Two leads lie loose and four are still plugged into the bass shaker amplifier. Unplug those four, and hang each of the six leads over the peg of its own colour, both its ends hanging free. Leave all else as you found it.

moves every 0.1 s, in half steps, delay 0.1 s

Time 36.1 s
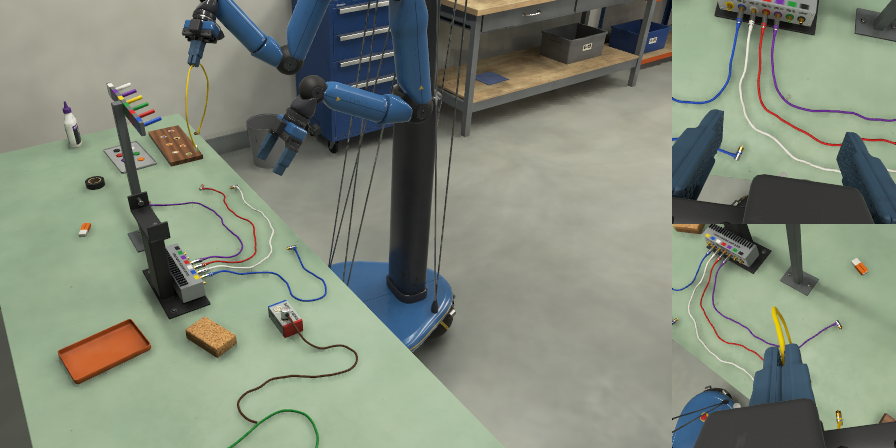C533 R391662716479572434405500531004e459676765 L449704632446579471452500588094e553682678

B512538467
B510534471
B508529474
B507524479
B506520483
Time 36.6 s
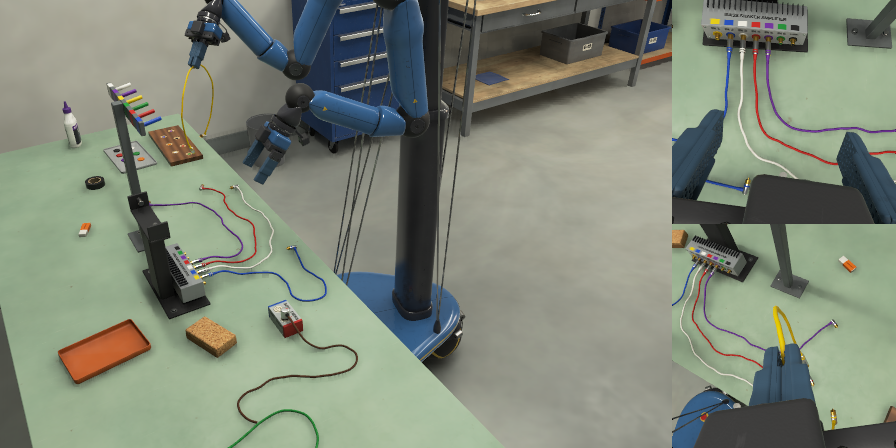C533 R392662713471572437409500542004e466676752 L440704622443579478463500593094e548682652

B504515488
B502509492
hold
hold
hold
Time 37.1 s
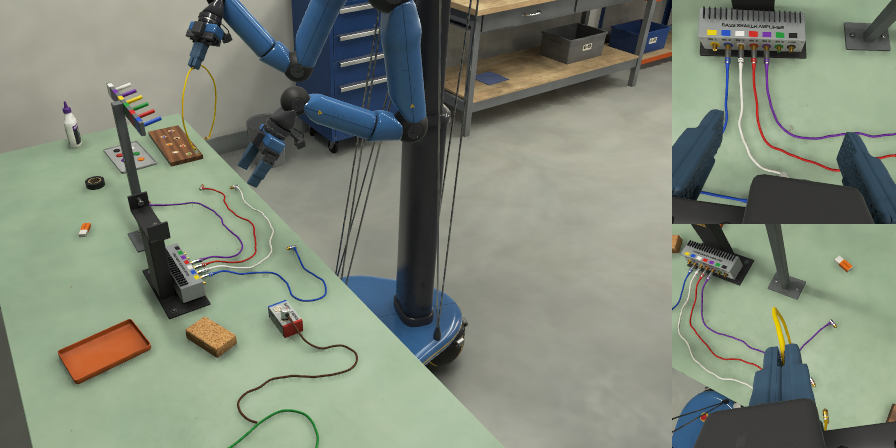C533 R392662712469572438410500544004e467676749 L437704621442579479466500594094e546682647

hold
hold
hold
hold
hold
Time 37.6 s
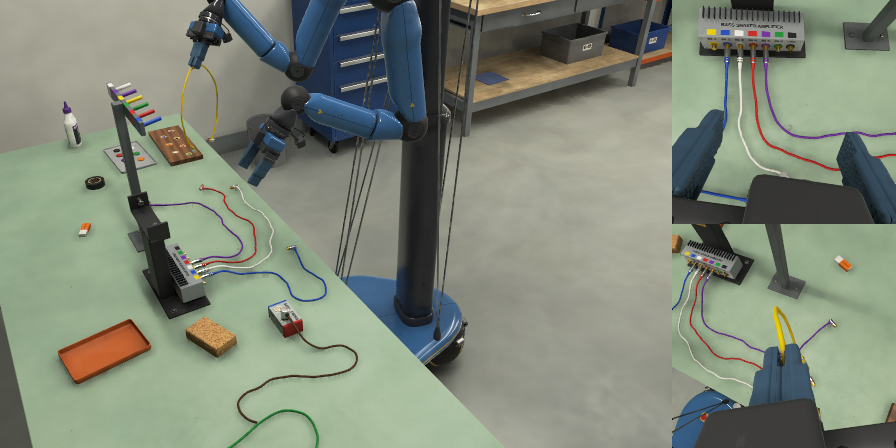C533 R392662713469572438410500544004e467676749 L438704621442579479466500594094e546682647

L476532486500496500484
L452566470498492501468
L443578461499490503500
L442578460499490503460
L443578461499490503468
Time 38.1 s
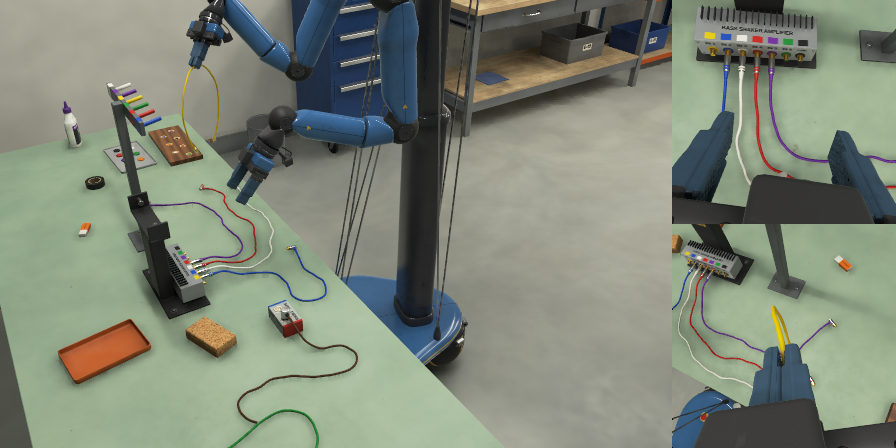C533 R392662713469572438410500544004e467676749 L428718614443578475460500592071e540683646

L444578463499492503467
L446578462499490503500
L446576462498490501480
L444576463498492501500
L448572466499492503500
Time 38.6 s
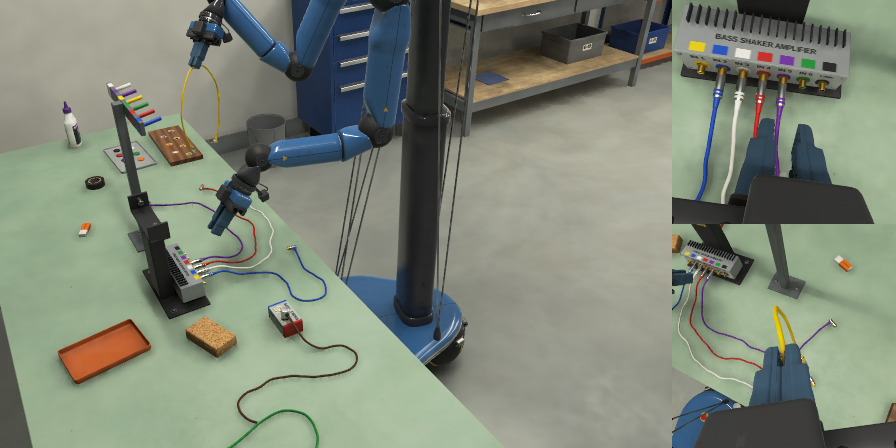C533 R392662713469572438410500544004e467676749 L411742603444577469452500588015e519683641

L468544477
hold
L500498500
hold
hold
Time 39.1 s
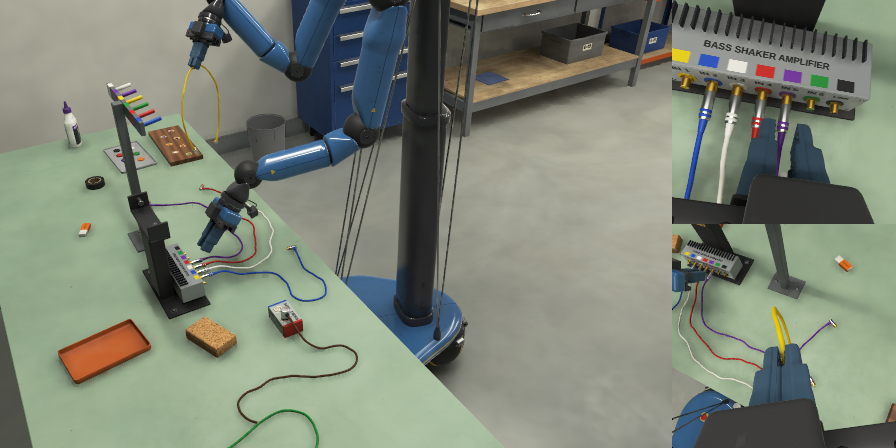C533 R392662713469572438410500544004e467676749 L407747600444577468450500587015e514682640

L500500500
L496504498
L483516491
L476524486
L481526490
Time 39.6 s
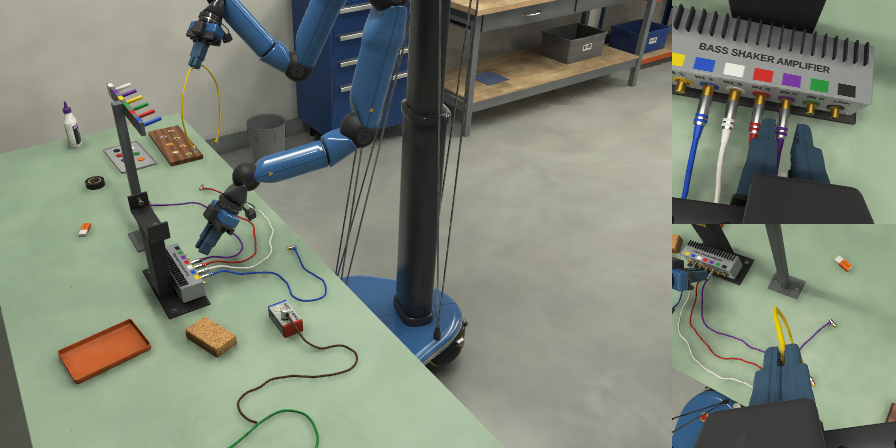C533 R392662713469572438410500544004e467676749 L404750598444577468450500587015e509681638

L487526494
L490524494
L494522497
L496512498
hold
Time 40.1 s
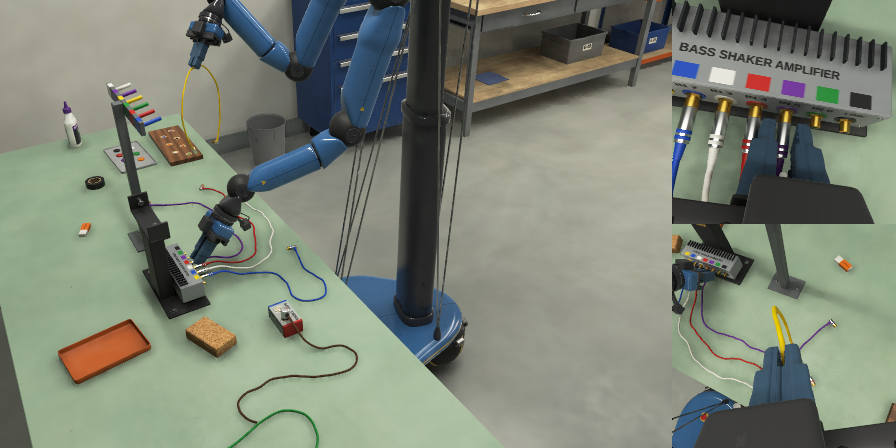C533 R392662713469572438410500544004e467676749 L401757597444577468450500587015e504679637

hold
L501498502500498500485
hold
hold
hold
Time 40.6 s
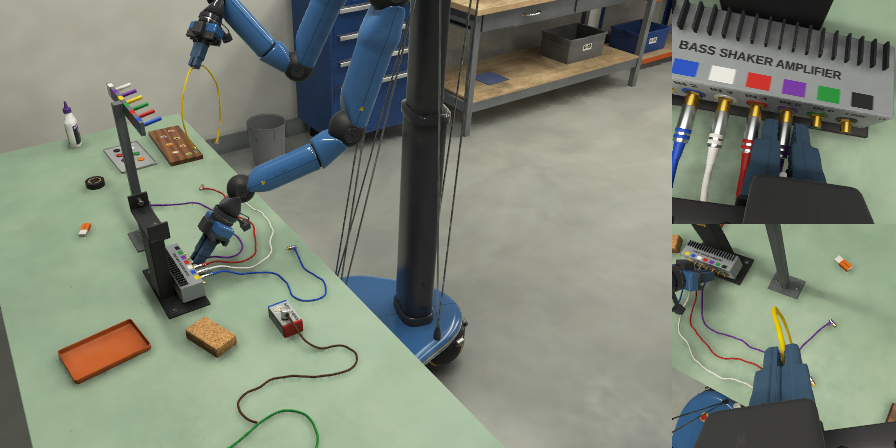C533 R392662713469572438410500544004e467676749 L401756597445577467449500586009e504679637

hold
hold
L503500501
L512500505
L520500511
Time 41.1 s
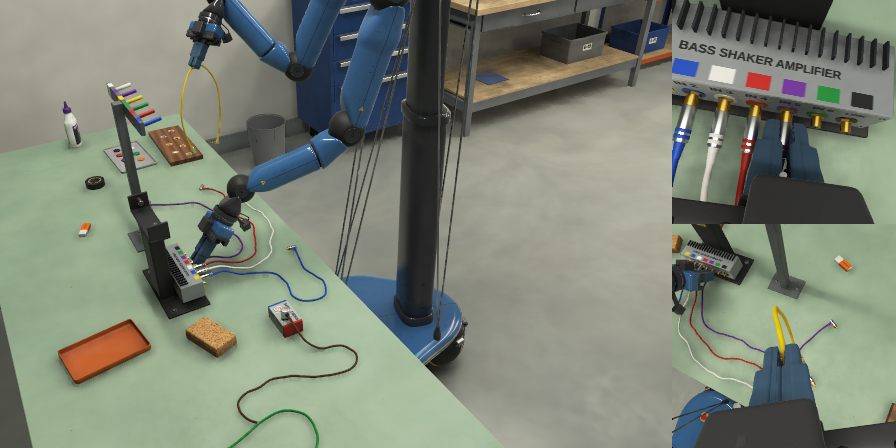C533 R392662713469572438410500544004e467676749 L401756597444577468449500586009e504679637

L531500517
L538504522
L536516523
L519522517
L511534512
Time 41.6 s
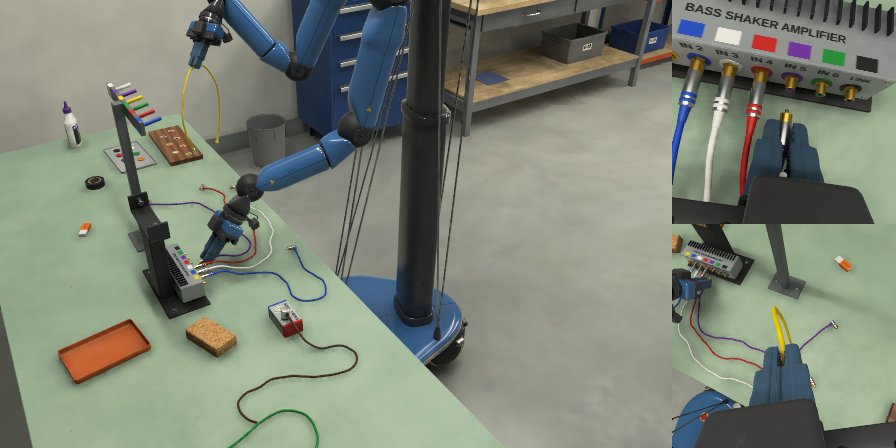C533 R393662713469572438410500544004e467676749 L408759602445577467449500586009e510681639

L504536507500500500510
L499522503500502500506
hold
hold
L503488501
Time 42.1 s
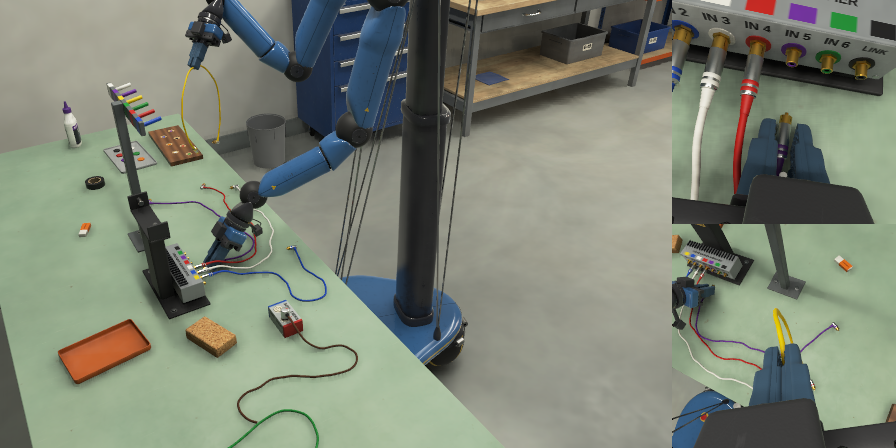C533 R391663713469572438410500544004e467676749 L408764602444577468450500587015e509681639

L501460502
L501436497
L498432485
L499444470
L496470456
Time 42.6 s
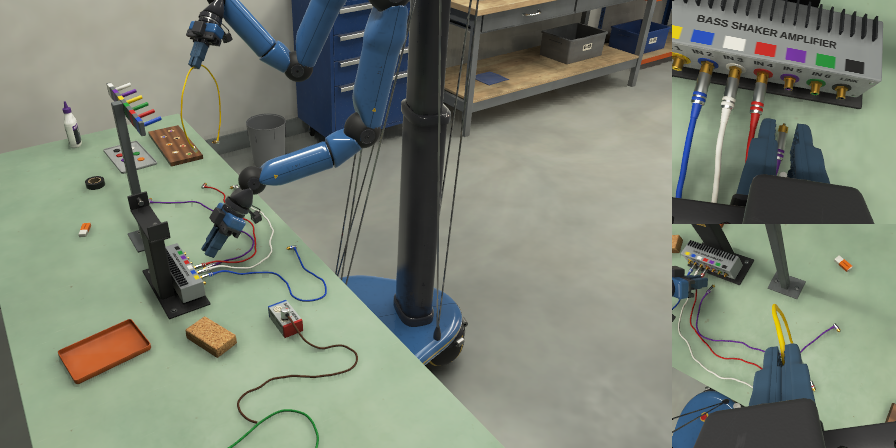C533 R392662713469572438410500544004e467676749 L408751600444577468450500587015e514682640

L492498454
L485518467
L484530484
L484532493
L491528496
